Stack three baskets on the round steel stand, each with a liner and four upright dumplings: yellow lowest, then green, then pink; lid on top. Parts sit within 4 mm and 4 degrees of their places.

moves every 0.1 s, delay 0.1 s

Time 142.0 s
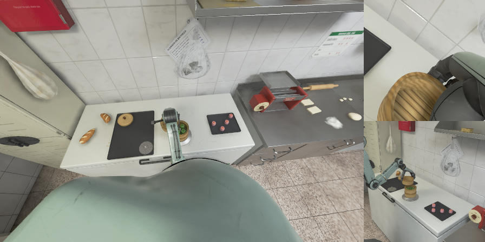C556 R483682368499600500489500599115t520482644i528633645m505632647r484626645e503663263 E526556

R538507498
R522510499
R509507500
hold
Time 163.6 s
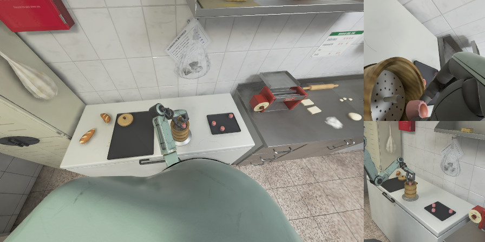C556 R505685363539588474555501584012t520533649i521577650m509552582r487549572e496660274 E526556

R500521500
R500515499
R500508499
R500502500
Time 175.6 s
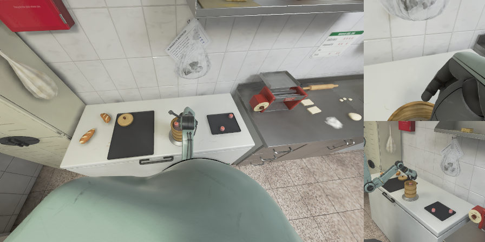C556 R506673372461588527556500583023t520527649i519586650m508552589r487548579e509665254 E526556

R560520503
R558524503500502499500
R557526503
R557527503500502499500
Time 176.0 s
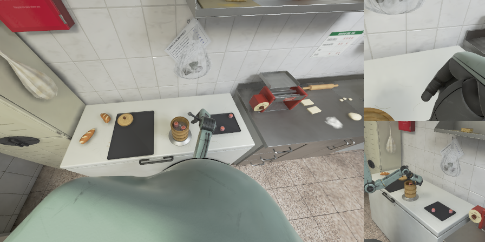C556 R529681373461588526557501582023t520527649i519586650m508552589r487548579e512665255 E526556

R557527503500503499500
R558527503
R557527503500502499500
R557526503500502499500
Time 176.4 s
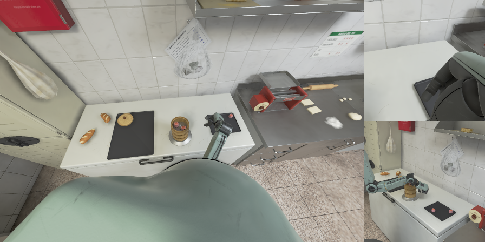C556 R555693374461588527559501581023t520527649i519586650m508552589r487548579e519664260 E526556

R557526503500502499500
R555526503500502499500
R553527503500502499500
R542525502500502499500
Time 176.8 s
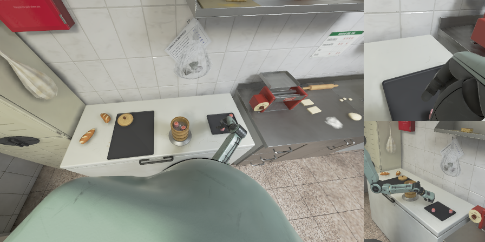C556 R583706375462588528561501580023t520527649i519586650m508552589r487548579e534658270 E526556

R527523502
R513517501
hold
hold
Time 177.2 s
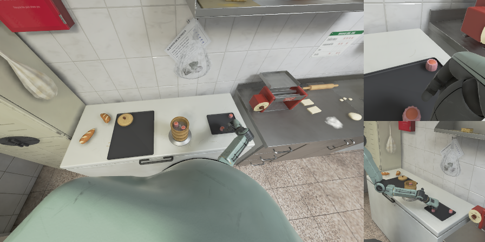C556 R593714376462588529561501579023t520527649i519586650m508552589r487548579e539655273 E526556

hold
hold
R496509509t500498500i500502500
R492519515
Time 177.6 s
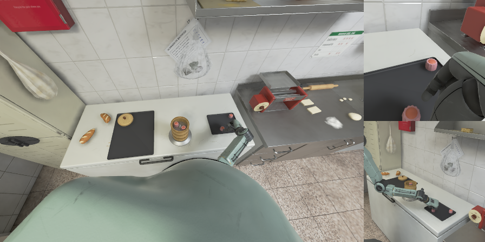C556 R594714376463588529562500579023t520527649i519586650m508552589r487548579e539656273 E526556

R492523512
R496522505501501499500
R499514501
R499504500500500500500
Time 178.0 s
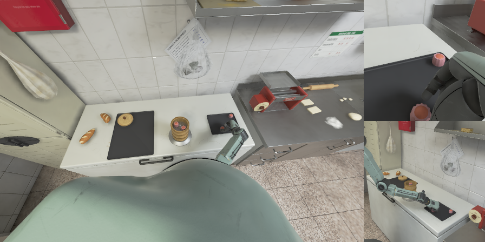C556 R591724380463588529562500578026t519525649i520587650m508553590r487548579e540654276 E526556

hold
R500500500
Rt500503500i500497500
Rt500506500i500494500
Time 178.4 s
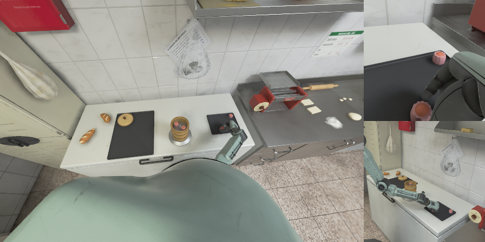C556 R591724381463588529562500579026t519525649i520587650m508553590r487548579e540654277 E526556

Ri500494500
Rt500505500i501493500
Rt500504500i501493500
Rt500504500i501493500
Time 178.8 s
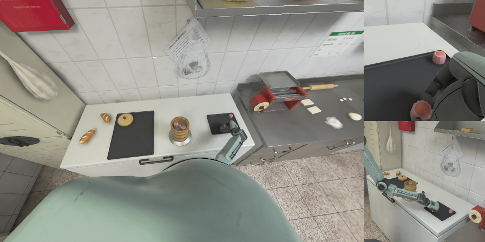C556 R591724381463588529562500578017t520531649i520581650m508553590r487548579e540654277 E526556

Rt500502499i500496499
Rt500504498i500495498m500500497r500501497
R500499500i500496498m500499496r500500496
R500493500t501508499i501494499m500500496
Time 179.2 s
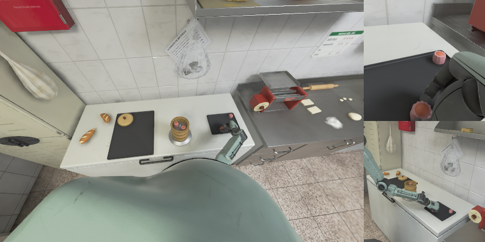C556 R591725381463588529562500579015t519531648i520578650m508553588r487549578e540654276 E526556

R499486500m500500496r500500497
R498473500500497500500
R495460500500492500500t500505499m500500496r500501497
R487451498500485500500
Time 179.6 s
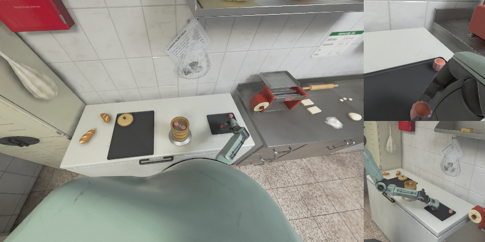C556 R590715381463588528559500580013t520533649i521578651m508553584r487549574e539655275 E526556

R477449497500477500500
R468451495500473501500
R460456494500471501500
R452464493500471501500
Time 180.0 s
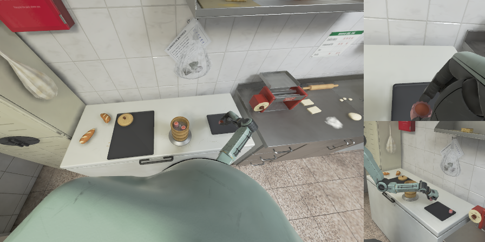C556 R578694378456589514529499596013t519533648i521577650m508553581r487549572e541654276 E526556

R447470492500471501500
R445475490499471501500
R443479490499471502500t501505499
R441484490499471502500
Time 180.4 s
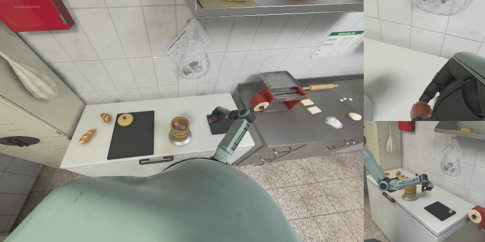C556 R555682373455589494487500599012t519533648i521577650m508553581r487549572e539653280 E526556

R441487490500471501500
R440489490500471501500
R438491490499471501500
R438494490499472501500
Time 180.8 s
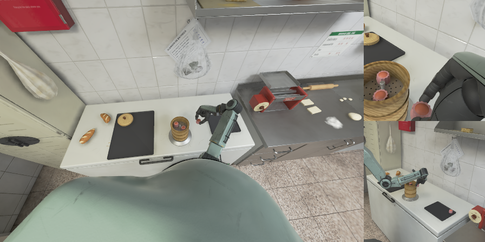C556 R529677368462589476446500584012t520533648i521577650m508553581r487549572e533652285 E526556

R439496489499473502500
R441498489499477502500
R446500490500483501500
R460505492500491501500
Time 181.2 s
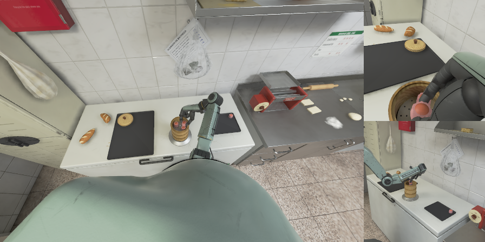C556 R504675363473589462419500559012t520533648i521577650m508553581r487549572e524651291 E526556

R476510494500497501500
R490508497
hold
hold
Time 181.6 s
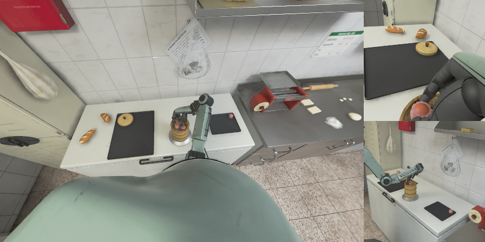C556 R495678361475589461416500555012t520533648i521577650m508553581r487549572e519653290 E526556

hold
R499508500
R499517500
R500524500
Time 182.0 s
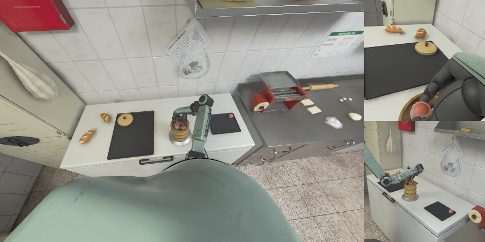C556 R495681361474588461416500555012t520533648i521577650m508553581r487549572e519653289 E526556

R501526500
R500522499
R500515500
R500507500
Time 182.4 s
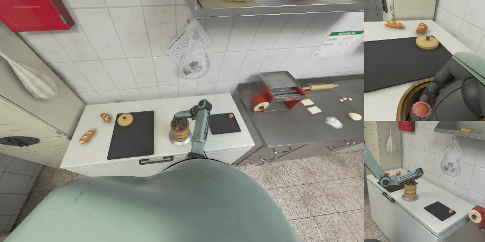C556 R495691361474588461416500555012t520533648i521577650m508553581r487549572e518654287 E526556

R500502500
hold
hold
Rt502505500
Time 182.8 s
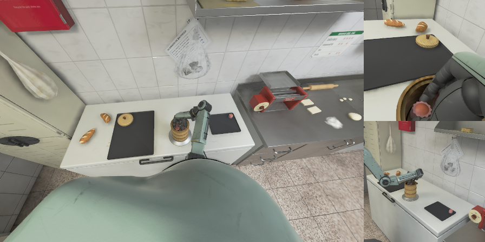C556 R495692361474588461416500555012t520533648i521577650m508553581r487549572e518654287 E526556

hold
R500499500
R500499499
hold
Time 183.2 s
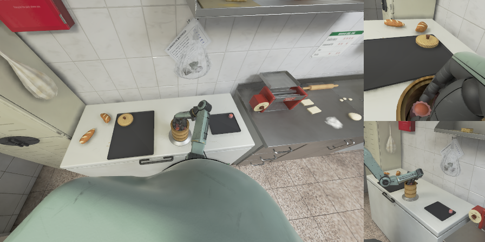C556 R495692361474588461416500555012t521534649i521577650m508553581r487549572e518654287 E526556

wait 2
Rt500502499i500498499
Rt500499500i500499500
Ri500501500
hold
Rt500499500i500501500
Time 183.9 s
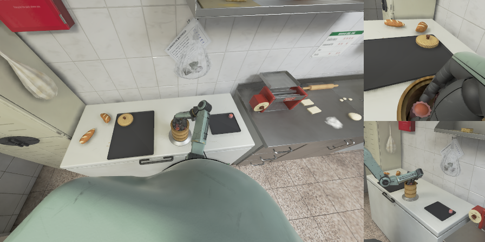C556 R495692361474588461416500555014t521532649i521577650m508553581r487549572e518654287 E526556

Ri500501500
Rt500495500i499506500
Rt500494500i499507500m500500503r500499504
Rt499495500r500499505
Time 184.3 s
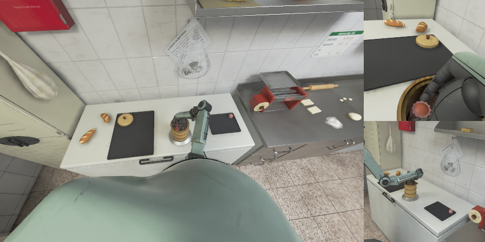C556 R495692361474588461416500555019t521529649i520582651m508553581r487549572e518654287 E526556

Rt499499499r500499506
Rm500500503
Rr500500502
R500496500m500500503
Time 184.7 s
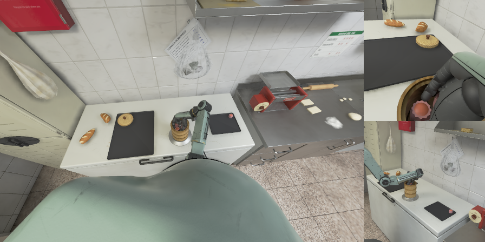C556 R495692361474588461416500555022t520527648i520585651m508552584r487548579e518654287 E526556

R500489500m500500503
R501479501i500500499
R503468501m500500502
R514466505502502499500
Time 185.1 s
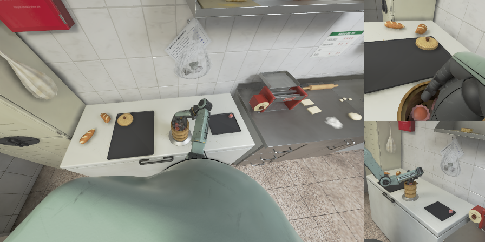C556 R495687361474589461417500555023t520527648i520586650m508552588r487548579e519654288 E526556

R530473512504505497500
R544484519506508495500
R554494522509511492500
R557501523511513490500
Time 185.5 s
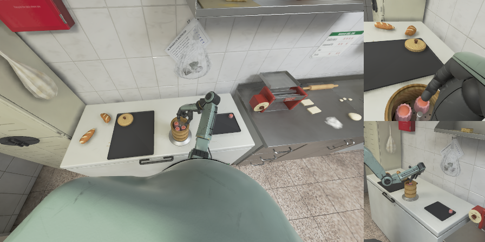C556 R507675366476592469421500561022t520527648i520585650m508552589r487548579e524651291 E526556

R557503523512514489500
R557504523511514488500
R557505524510514487500
R557505525510514486500
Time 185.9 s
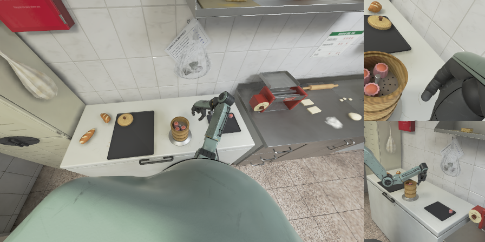C556 R533676377486598489435500576022t520527648i520585650m508552589r487548579e531650291 E526556

R557505525509514486500
R556505525509514485500
R556505525508514485500
R556505525507514485500
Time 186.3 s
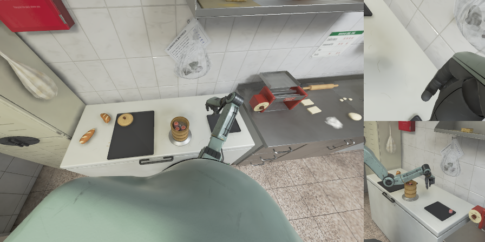C556 R562678390508600504455500589022t520527648i520585650m508552589r487548579e537647292 E526556

R556506526507514484500
R555507526506514483500
R555505527505514483500
R553505526504512485500
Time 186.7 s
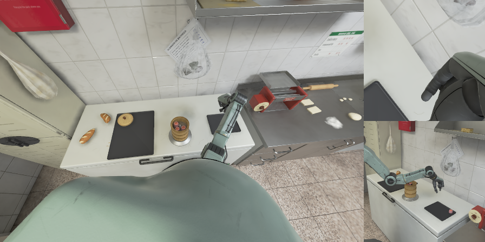C556 R585680400528596507473500596022t520527648i520585650m508552589r487548579e540644296 E526556

R550505524503509488500
R544504521502507491500
R534503516
R522502511
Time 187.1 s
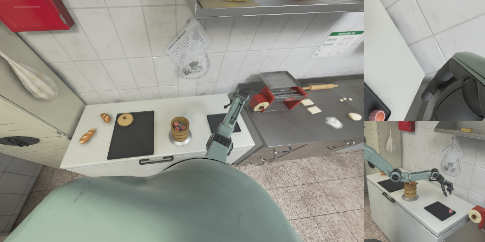C556 R608682410544589505488501599022t520527648i520585650m508552589r487548579e546634304 E526556

R510501505
hold
hold
R499500500500500499500
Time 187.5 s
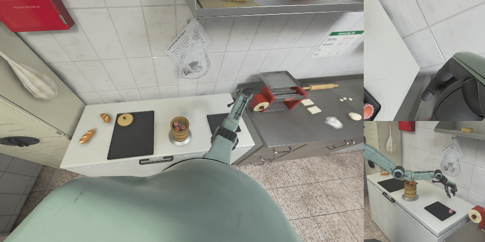C556 R614682413546589505488500599022t520527648i520585650m508552589r487548579e550628308 E526556

hold
hold
R500501500
R500506500e500506500
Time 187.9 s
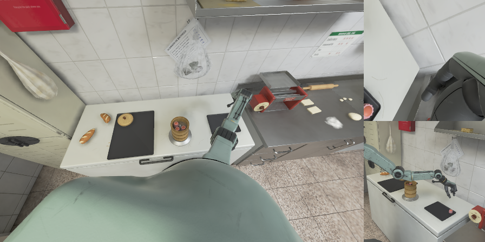C556 R614682413546588505488500599022t520527648i520585650m508552589r487548579e550628308 E526556

R500513500e500513500
R500519500e500519500
R500524501e500521500
R500527501e500522500
